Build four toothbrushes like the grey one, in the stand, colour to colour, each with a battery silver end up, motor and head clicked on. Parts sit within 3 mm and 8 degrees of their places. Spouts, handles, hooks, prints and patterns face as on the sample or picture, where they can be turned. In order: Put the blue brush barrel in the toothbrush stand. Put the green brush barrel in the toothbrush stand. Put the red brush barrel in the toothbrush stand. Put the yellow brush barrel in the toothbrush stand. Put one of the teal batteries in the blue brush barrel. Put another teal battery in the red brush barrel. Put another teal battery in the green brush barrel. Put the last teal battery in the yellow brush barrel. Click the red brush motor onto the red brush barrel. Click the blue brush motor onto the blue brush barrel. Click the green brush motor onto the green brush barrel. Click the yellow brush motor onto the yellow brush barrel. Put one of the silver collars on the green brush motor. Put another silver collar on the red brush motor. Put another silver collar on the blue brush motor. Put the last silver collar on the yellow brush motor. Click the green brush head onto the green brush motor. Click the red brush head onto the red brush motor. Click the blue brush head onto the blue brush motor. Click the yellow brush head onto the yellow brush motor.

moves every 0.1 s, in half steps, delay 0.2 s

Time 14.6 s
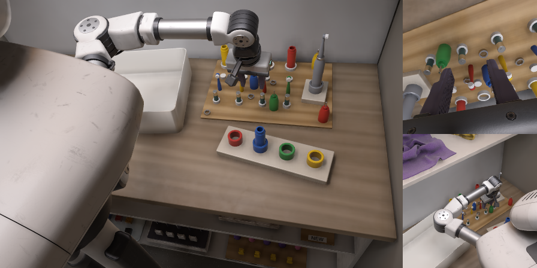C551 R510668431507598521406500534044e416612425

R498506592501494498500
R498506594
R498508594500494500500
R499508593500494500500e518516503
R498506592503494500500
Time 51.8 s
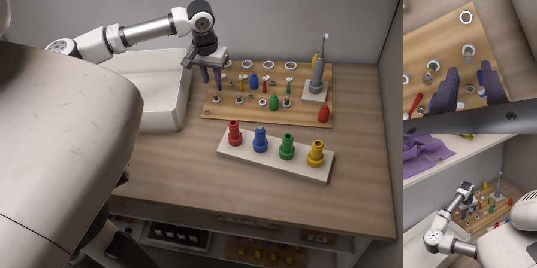C551 R480675441500600500409500542029e393620419

R504516498
R506532495
R505540496
R503540500501498498500
R500534500
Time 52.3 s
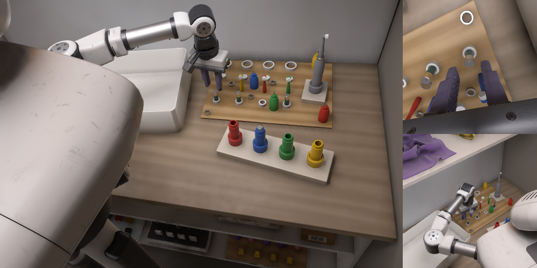C551 R481681440500600500409500542029e393622419

R500524500500500500500
R500512500
hold
hold
R500500500500500500470
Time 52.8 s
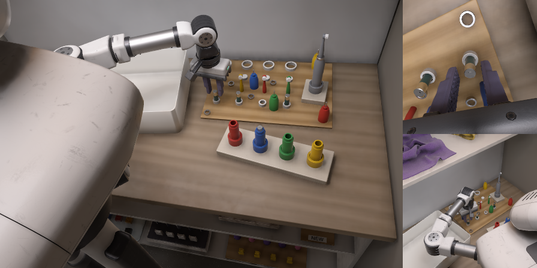C551 R481686440500600500409500541029e393625419

hold
hold
hold
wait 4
R500476500e500498500
R501452496e502482501
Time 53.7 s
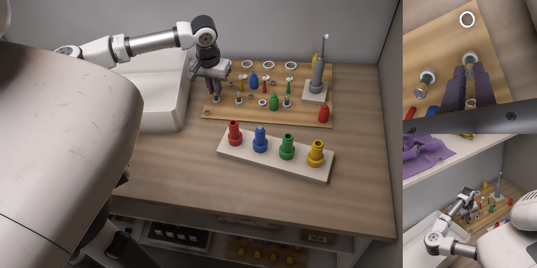C551 R481686440500600500409500541012e393625419

R506436479e499468502
R512432459
R519440436
R522454419
R524460413
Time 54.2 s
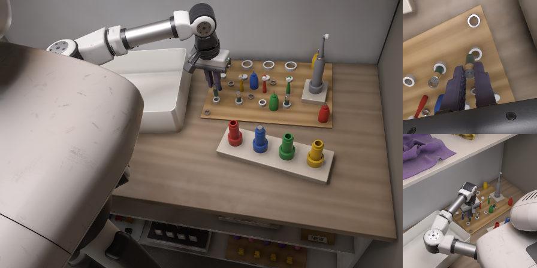C551 R483671432500600500409500541012e394618419

R524460413
R524462413
R525462411
R525462415
R522468421
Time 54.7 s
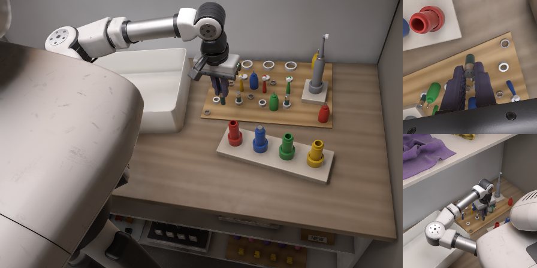C551 R489662411500600501409500541012e401611421

R518488441e533496510
R511508463e522506507
R505512484
R501506496
hold
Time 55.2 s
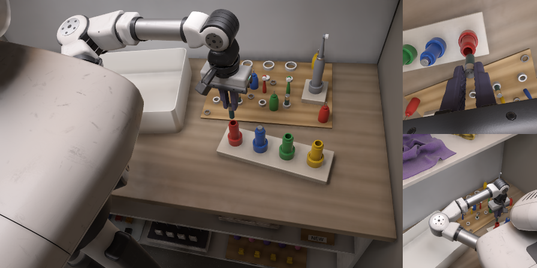C551 R494658396500600500409500541012e408609423

hold
R500510500
R500522500
R500528500
R500530500
